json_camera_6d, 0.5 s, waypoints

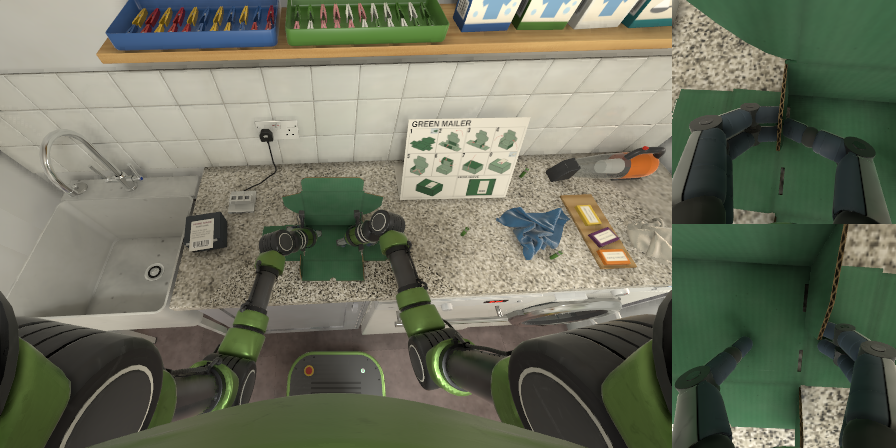R 70 66 974, -1 24 97, 99 -14 5, 71, tips 0 -44 145, 12 43 146, -12 45 145. L -115 24 986, -10 -15 98, 99 3 10, 0, tips 0 5 126, 12 -9 129, -12 -8 130. Base. Head 0 60. Camera 896, 0 -50 -86
{"right": {"position": [0.070, 0.066, 0.974], "rotation": [-0.150, -0.959, 0.238, 0.989, -0.143, 0.049], "gripper": 0.071, "thumb": [0.000, -0.044, 0.145], "index": [0.012, 0.043, 0.146], "middle": [-0.012, 0.045, 0.145]}, "left": {"position": [-0.115, 0.024, 0.986], "rotation": [0.042, -0.988, -0.150, 0.994, 0.027, 0.103], "gripper": 0.000, "thumb": [0.000, 0.005, 0.126], "index": [0.012, -0.009, 0.129], "middle": [-0.012, -0.008, 0.130]}, "base": [0.000, 0.000, 0.000], "head": [-0.001, 1.046]}

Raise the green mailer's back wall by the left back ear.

{"right": {"position": [0.080, 0.069, 0.969], "rotation": [-0.146, -0.955, 0.260, 0.989, -0.142, 0.035], "gripper": 0.070, "thumb": [0.000, -0.044, 0.146], "index": [0.012, 0.043, 0.146], "middle": [-0.012, 0.042, 0.147]}, "left": {"position": [-0.115, 0.029, 0.999], "rotation": [0.045, -0.990, -0.135, 0.994, 0.031, 0.103], "gripper": 0.001, "thumb": [0.000, -0.006, 0.119], "index": [0.012, 0.003, 0.123], "middle": [-0.012, 0.003, 0.123]}, "base": [0.000, 0.000, 0.000], "head": [-0.002, 1.046]}
